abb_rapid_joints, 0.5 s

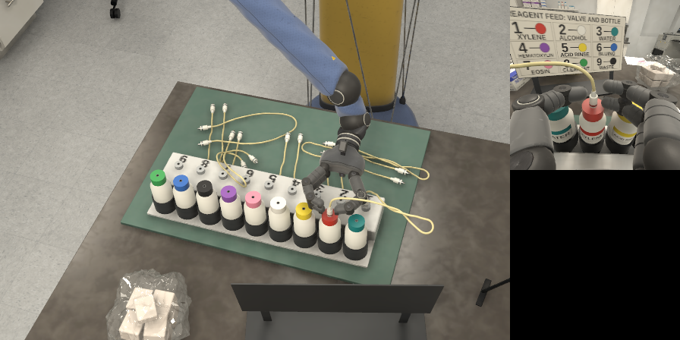R joints 95 16 -124 82 -33 -68 -114, 1112 -79 177, 96 -22 -19, -23 -97 -2, 23, tips 0 -24 160, 15 21 160, -15 21 160. Torso joints 782. Base. Camera 2120 -38 1548, -63 -13 -77, -10 99 -8
MoveAbsJ [95.5,15.7,-123.8,82.0,-33.2,-67.7,-114.4], vmax, fine, tool0;
g_MoveTo 22.6;
Set_thumb [0.0,-23.7,159.5];
Set_index [15.2,21.4,160.1];
Set_middle [-15.2,21.4,160.2];
Set_torso [781.5];
Set_base [0.0,0.0,0.0];

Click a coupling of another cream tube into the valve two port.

MoveAbsJ [95.6,15.8,-123.7,82.2,-33.4,-67.9,-114.3], vmax, fine, tool0;
g_MoveTo 21.9;
Set_thumb [0.0,-23.6,158.2];
Set_index [15.2,21.4,159.7];
Set_middle [-15.2,21.5,159.9];
Set_base [-0.2,0.2,0.0];
